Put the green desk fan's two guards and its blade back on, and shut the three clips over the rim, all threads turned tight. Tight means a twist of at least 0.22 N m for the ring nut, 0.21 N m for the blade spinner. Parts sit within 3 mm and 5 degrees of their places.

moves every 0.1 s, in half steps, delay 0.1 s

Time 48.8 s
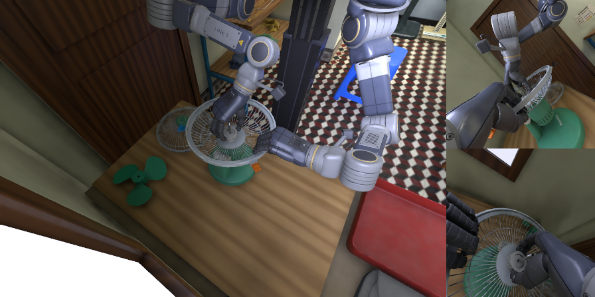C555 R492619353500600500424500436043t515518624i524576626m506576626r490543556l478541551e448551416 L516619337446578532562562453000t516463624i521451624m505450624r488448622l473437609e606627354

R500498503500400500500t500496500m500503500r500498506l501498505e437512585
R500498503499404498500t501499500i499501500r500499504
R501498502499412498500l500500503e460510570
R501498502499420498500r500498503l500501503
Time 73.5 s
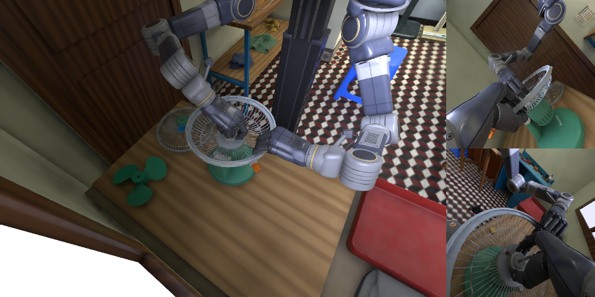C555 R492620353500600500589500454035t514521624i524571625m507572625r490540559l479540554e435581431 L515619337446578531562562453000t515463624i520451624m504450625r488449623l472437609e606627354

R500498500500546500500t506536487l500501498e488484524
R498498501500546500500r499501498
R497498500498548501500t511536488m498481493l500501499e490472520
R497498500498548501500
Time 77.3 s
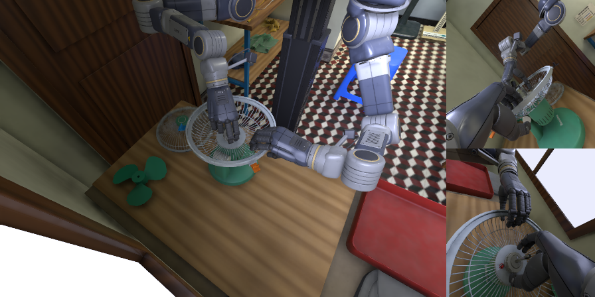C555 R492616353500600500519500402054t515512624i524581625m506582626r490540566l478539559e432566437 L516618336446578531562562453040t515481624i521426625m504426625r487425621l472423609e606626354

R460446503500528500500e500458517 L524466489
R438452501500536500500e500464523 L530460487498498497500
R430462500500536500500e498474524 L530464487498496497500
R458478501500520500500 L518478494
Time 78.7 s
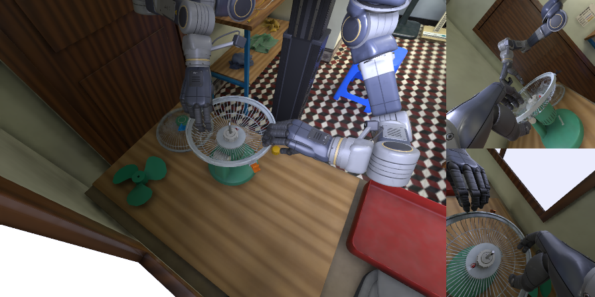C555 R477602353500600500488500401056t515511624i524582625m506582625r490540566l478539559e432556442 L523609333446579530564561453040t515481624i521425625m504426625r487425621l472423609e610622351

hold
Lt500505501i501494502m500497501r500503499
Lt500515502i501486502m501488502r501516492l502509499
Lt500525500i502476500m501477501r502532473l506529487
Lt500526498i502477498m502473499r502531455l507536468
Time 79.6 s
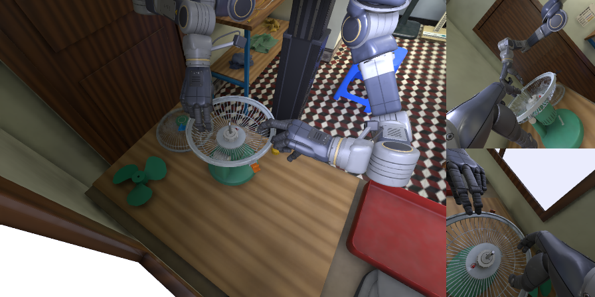C555 R477602353500600500488500401056t515511624i524582625m506582625r490540566l478539559e432556442 L523609333446579530564561453096t515512623i524395625m507394625r490460569l479462564e610622351

R497498502 L504500505t500491501i500506501m500506500r500500497l500499496
R486496501 L513500508t500484501i500512501m500512500
R469494498 L528502511499500498500i500511500m500512500
R441494495 L552506519t500488500i500507499m500512500
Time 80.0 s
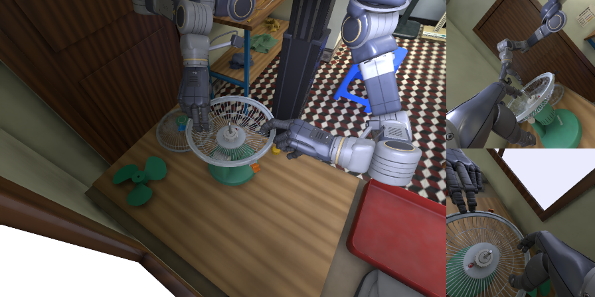C555 R474602352500600500488500401056t515511624i524582625m506582625r490540566l478539559e432557444 L526609334447579529564560453078t515498624i523407626m506404625r490460567l478461560e611623352

R417496490500502500500 L569516528498498497500t500487500i500508499m500512500
R399504486500508500500e493516520 L578528537494496489500t500492500i500511500m500512500e540526553
R390516480500516500500e494514512 L572542543493492480500t500493500i500511500m500511500e538524557
R390532477498526501500e497518502 L553558550488488471500t500496500i500505500m500505500e525528564
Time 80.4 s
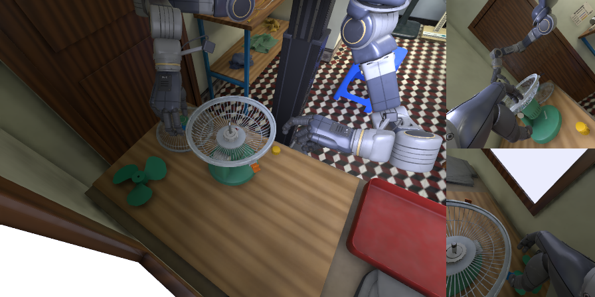C555 R452603348501600500482500402056t515511624i524582625m506582625r490540566l478539559e430560448 L542616341452584524571553453054t515487624i523418625m506418625r490460566l478461560e619629364

R396546478500532503500 L528570554485486466500i500505500m500504500e526522561
R402560479501536502500 L501578557485486466500t501495500i500503500m500503500r500500499l501500499e518520557
R409570479498538501500 L479582558488486467500t500501500i500501500m500501500e497526552
R416578478498536501500 L463580558488486467500t500501500i500501500m500501500
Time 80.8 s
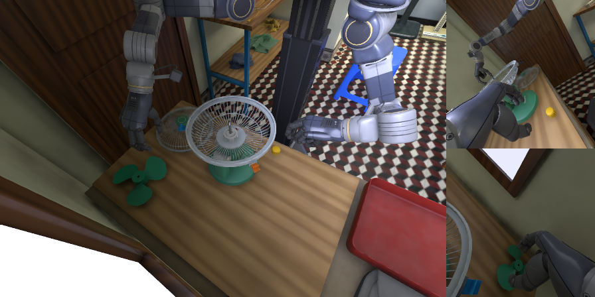C555 R430616343500600500457500410056t515511624i524582625m506582625r490540566l478539559e430566445 L544633352473596510586529458046t515483624i523422626m506422625r490460566l479461559e621635378

R421586482498536501500 L457572555489486468500
R427590483498536501500e511540464 L457558550490488470500
R434588485500538503500 L463544538491488474500r500500501
R446578488500538503500 L477528522494492482500
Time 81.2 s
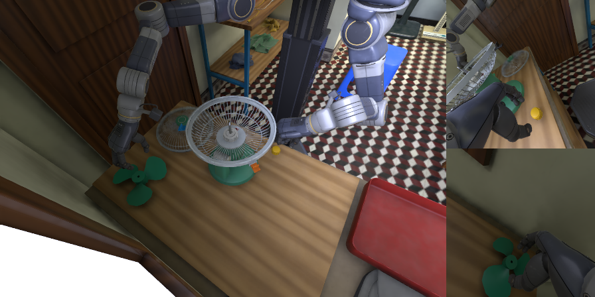C555 R413635339500600500434501425056t515511624i524582625m506582625r490540566l478539559e432575438 L536647362495600501594505465047t515485624i523422626m506422625r490460566l479461559e616640383

R461564492498536501500 L490514513497496490500
R478540494498526501500 L498506507498498494500
R490520497500516503500
R497506500
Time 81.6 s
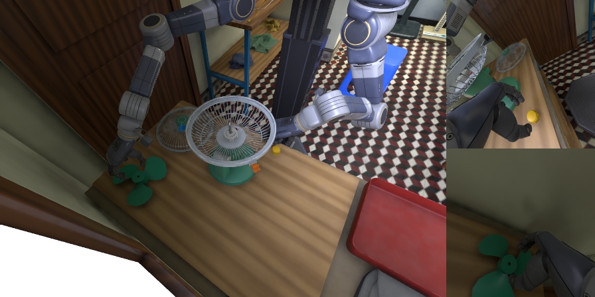C555 R406645338500600500420500440056t515511624i524582625m506582625r490540566l478539559e434580432 L534649364501600500594499467047t515485624i523422626m506422625r490460566l479461559e614639381

R501500502500502500500
hold
hold
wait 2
R503498500 L503500500
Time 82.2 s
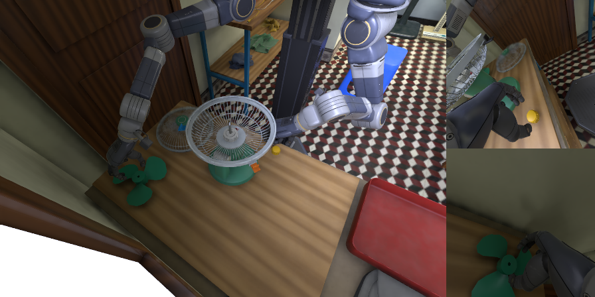C555 R406646338500600500420500441056t515511624i524582625m506582625r490540566l478539559e435580432 L534649364500600500594499467047t515485624i523422626m506422625r490460566l479461559e614639381

hold
R503498500
L501500502
hold
R501498502
R501502502 L501504502
R501508502 L501508502
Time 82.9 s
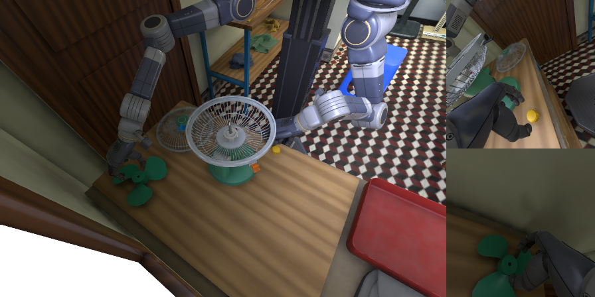C555 R407646338500600500420500441056t515511624i524582625m506582625r490540566l478539559e435580432 L534649364501600500594499467047t515485624i523422626m506422625r490460566l479461559e615639381

R501520502 L501516502
R501532502e506512491 L501526502501498502500
R501536502 L500532500
R503534500 L500534500
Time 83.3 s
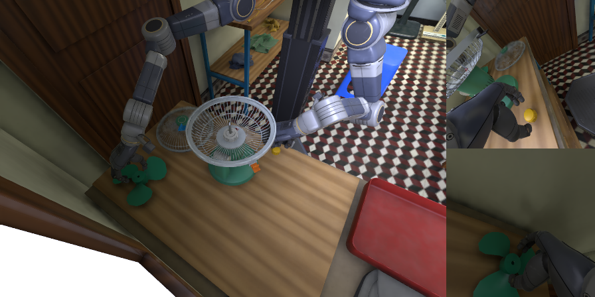C555 R406651338500600500420500441056t515511624i524582625m506582625r490540566l478539559e435582431 L534654364500600500595500468047t515485624i523422626m506422625r490460566l479461559e614641385

R503526500 L501532502
R501514502 L502526503
L502518503
R502500503 L501510502
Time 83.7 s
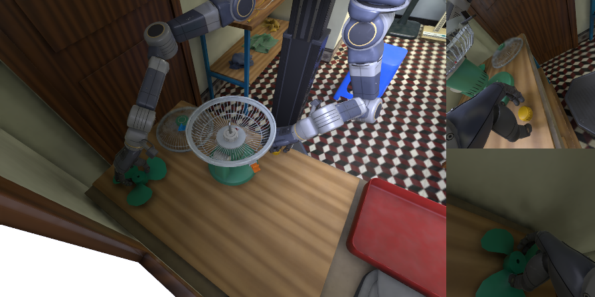C555 R407656337500600500420500441056t515511624i524582625m506582625r490540566l478539559e436585430 L534661364500600500595500468047t515485624i523422626m506422625r490460566l479461559e615642391

L501504502
R501500502 L501502502
hold
hold
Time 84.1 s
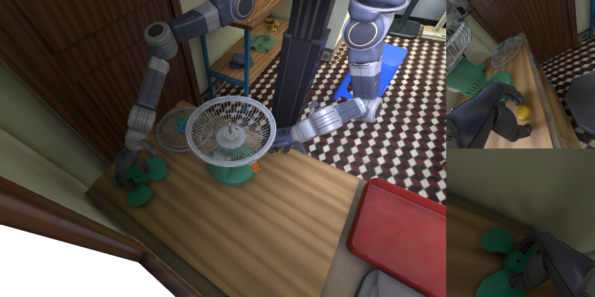C555 R407657337500600500420500441056t515511624i524582625m506582625r490540566l478539559e436586430 L534662364500600500595500468047t515485624i523422626m506422625r490460566l479461559e615642391

Rt500502500i500498500m500498500 Lt500498500i500502500m500502500
Rt500510500i500490500m500490500 Lt500490500i500510500m500510500
Rt500512500i500488500m500488500 Lt500488500i500512500m500512500
Rt500502500i500499500m500499500 L504498502t500488500i500512500m500511500
Rt500508499i499499499m500498499r500500499l501500499 Lt500496500i500506500
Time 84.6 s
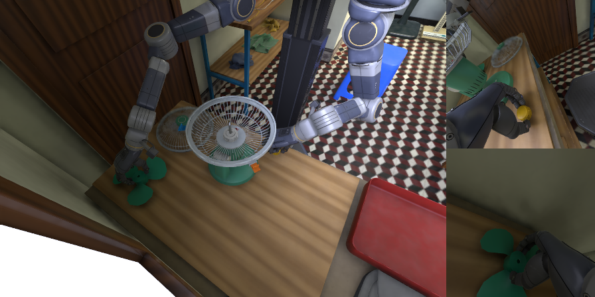C555 R407657337500600500420500441043t515517625i524575626m506575626r490540566l478539559e436586430 L534661364500600500595500468027t515475625i524433626m506433626r490460566l479461559e616641391

Rt501517496i499495498m500495497r500500497l501500497 Lt500499499i500501499m500501499
Rt502522495i499489498m500490497 Lt501489497i499504498m500505498r500499498l500500499
Rr500500497 Lt502480494i499508497m499508496r500500497l500500497
R501498502t502521495i499487498m499487497r500500497l500500498 L501500502t502477493i499510497m499510496
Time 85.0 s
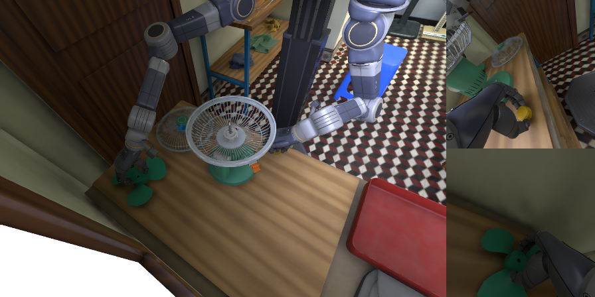C555 R407657337500600500420500441041t515520624i524576625m507576625r490540563l479539556e436586430 L534661364500600500595500468025t515474624i524434625m506434625r490460565l479461558e616641391

Rl500500498 Li499511497r500500497
Rr500500497l500501498 Li498512497m500511496r500500497l501499498
Rt501522495m500489497r500500497l501501498 Lr500500497l501499498
Lr500500497l501499498
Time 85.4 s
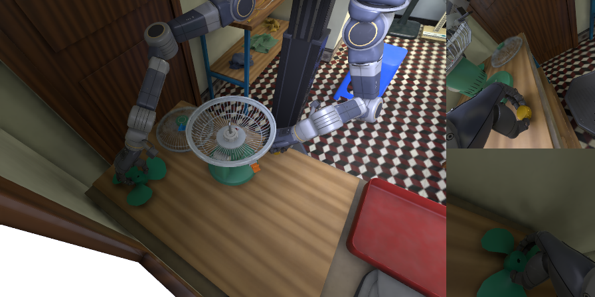C555 R406657337500600500420500441040t515519624i524575625m506574625r490540560l479540554e436586430 L534661364500600500595500468023t515473624i524435625m506435625r490460561l479460555e616641391

Rr500501497l500501498 Lr500500497l500500498
hold
R501494502 Lr500499498l500500498
R501486502
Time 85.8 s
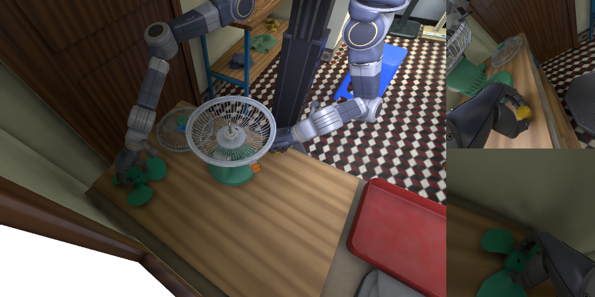C555 R407657338500600500420500441040t515519624i524575625m506574625r490541557l479541552e436586430 L534661364500600500595500468023t515473624i524435625m506435625r491460559l479460553e616641391

R502468503r499501499l500501499 L501494502
R505448504 L501488502r499499499l500499499
R507426502e492460506 L504474499500494500500
R513408500r500502499e492448503 L508458494500486500500
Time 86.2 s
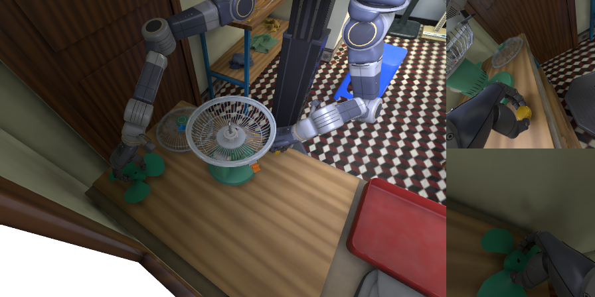C555 R407646338500600500420500441040t515519624i524574625m506574625r490542556l478542551e435580432 L534659363500600500595500470023t515473624i524435625m506435625r490459557l479459552e615642390

R521396502e494446505 L514442482500472500500r500499499l500499499
R530390500e497446502 L523430468500458500500e497498492
R540390497e503444498 L534426449500446500500e503492468
R550396497e507446492 L543426435500440500500e517486447
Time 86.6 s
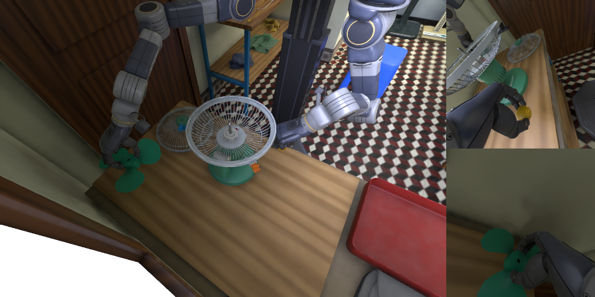C555 R413623337500600500419500441040t515519624i524574625m506574625r490543556l478542551e434567433 L539644356500600501600500500023t515473624i524435625m506435625r490458556l478458551e614641386

R565404496e510450490 L549426428500438500500e526474438
R575410496e513452488 L552426426499436498500
R584422502e515456486 L552428426499436498500
R590432507e516460485 L551428429500436500500
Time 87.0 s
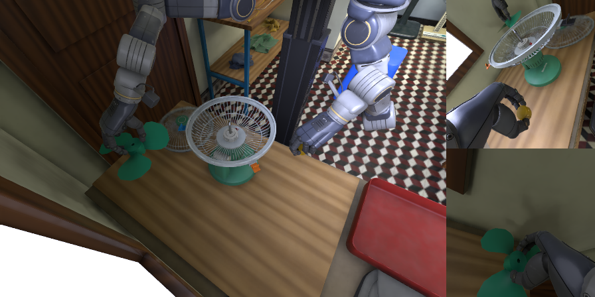C555 R426605337500600500420500441040t515519624i524574625m506574625r490543556l478542551e435559432 L548630341500600500591500541023t515473624i524435625m506435625r490458556l478458551e619636376

R597444509e518464481 L549426428500434500500e539430423
R605456513e520468480 L547424427500434500500e563396420
R609468518e520474477 L546424428500436500500e567376427
R611478524e522478476 L542426433500436500500e556370438
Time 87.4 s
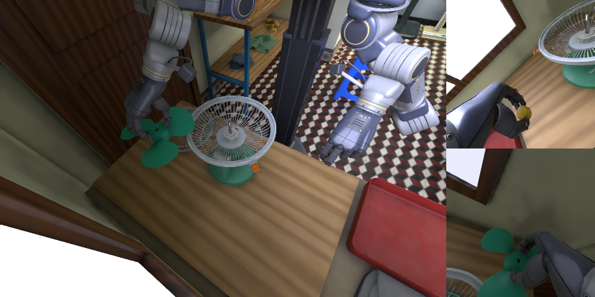C555 R452593339500600500419500441040t515519624i524574625m506574625r490543556l478542551e440549427 L560611323500600501556500583023t515473624i524435625m506435625r490458556l478458551e632613356

R612488529e524482472 L532434443497440500500e540378453
R610496533e524484469 L524448455497446500500e525392466
R602504536e526490468 L516466471500460500500e512420479
R596508538e526494468 L508482487500474500500e506450488
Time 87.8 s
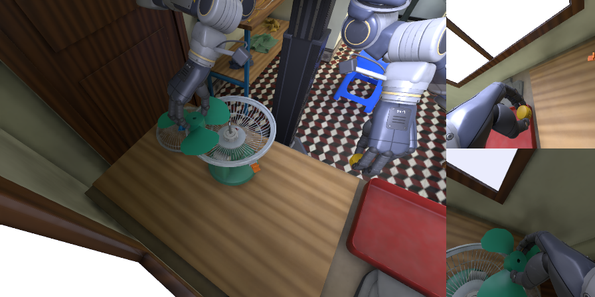C555 R473592345499600500419499441040t515519624i524574625m506574625r490543556l478542551e444546423 L566601313500600500522500597023t515473624i524435625m506435625r490458556l478458551e637593349

R584510535e526496471 L502492496500486500500e501476494
R567510529e522498473
R545508524500502500500
R525506516
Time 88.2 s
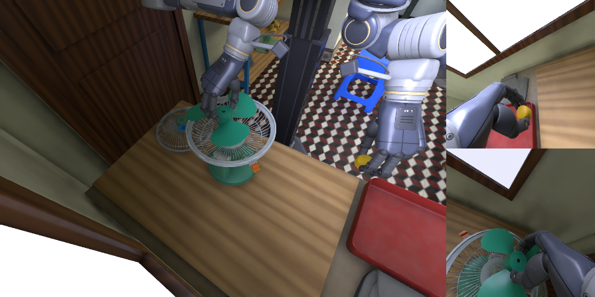C555 R491595352499600500419499441040t515519624i524574625m506574625r490543556l478542551e450544415 L567599311500600500514500599023t515473624i524435625m506435625r490458556l478458551e638586347

R510502510
R502500506
hold
hold
hold
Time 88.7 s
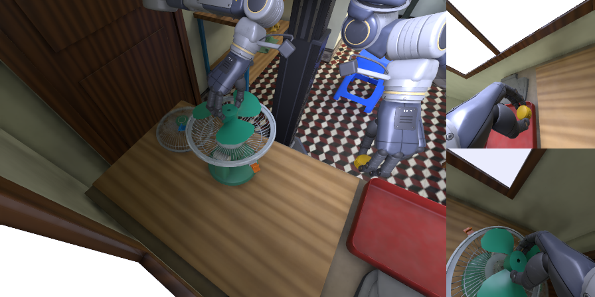C555 R492595353499600500419499441040t515519624i524574625m506574625r490543556l478542551e451545415 L566599311500600500514500599023t515473624i524435625m506435625r490458556l478458551e638586347

hold
hold
R498498504 L498498504
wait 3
R500500503
R500502503 Lt501479493r500499499
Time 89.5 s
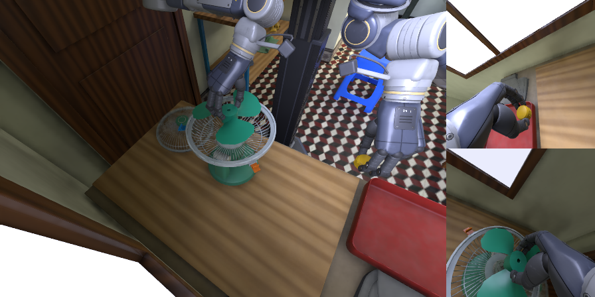C555 R492595353500600500419500441040t515519624i524574625m506574625r490543556l478542551e451545415 L566599311500600500514500599023t515473624i524435625m506435625r490458556l478458551e638586347

R498504504499500498500
R498506504
R500508503
R500510503500502500500
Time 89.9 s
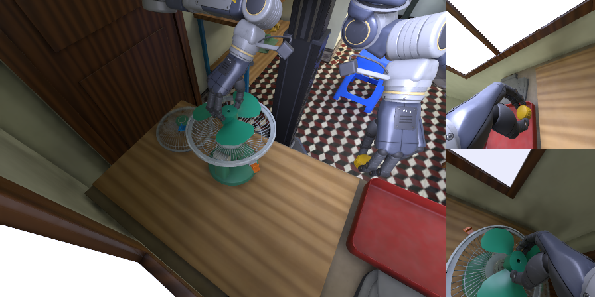C555 R492597353500600500419500441040t515519624i524574625m506574625r490543556l478542551e450546415 L566599311500600500514500599023t515473624i524435625m506435625r490457556l478458551e638586347

R500510503
R500510503
R500510503
R500510503
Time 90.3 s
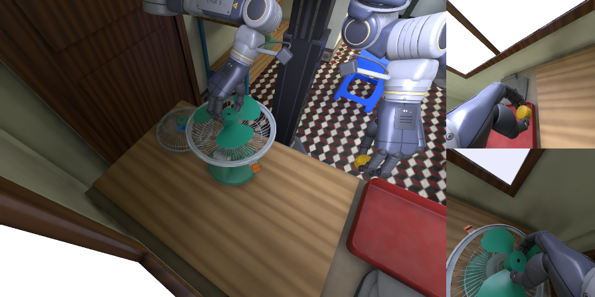C555 R492599353500600500418500442040t515519624i524574625m506574625r490543556l478542551e450547414 L566599311500600500514500599023t515473624i524435625m506435625r490457556l478458551e638586347

R500510503
R500508503
R500508503
R500510503
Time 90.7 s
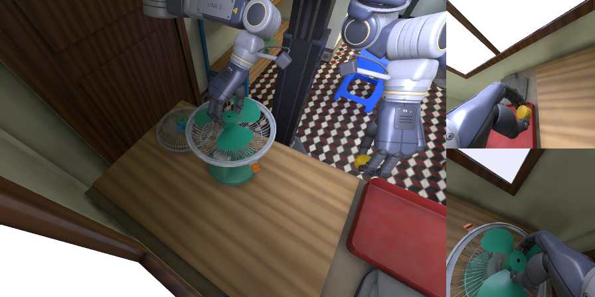C555 R492602353500600500418500442040t515519624i524574625m506574625r490543556l478542551e450548414 L566599311500600500514500599023t515473624i524435625m506435625r490457556l478458551e638586347

R501510504e500500500
R501510504
R500510503
R500510503
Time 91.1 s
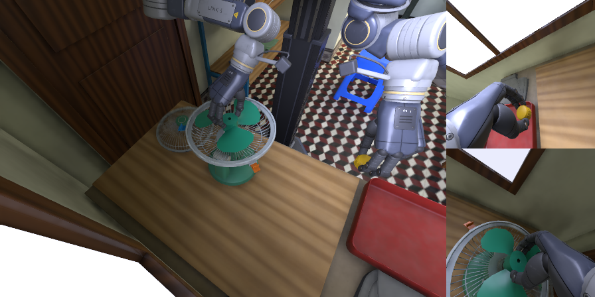C555 R492604353500600500418500442040t515519624i524574625m506574625r490543556l478542551e450549414 L566599311500600500514500599023t515473624i524435625m506435625r490457556l478458551e638586347

R500508503
R500508503
R500510503t502523495i498488498
R500510503
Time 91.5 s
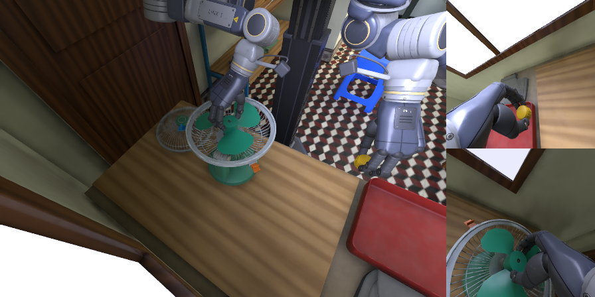C555 R492607353500600500418500442040t515519624i524574625m506574625r490543556l478542551e450550413 L566599311500600500514500599023t515473624i524435625m506435625r490457556l478458551e638586347

R498510504
R498510504
R500510503
R500508503
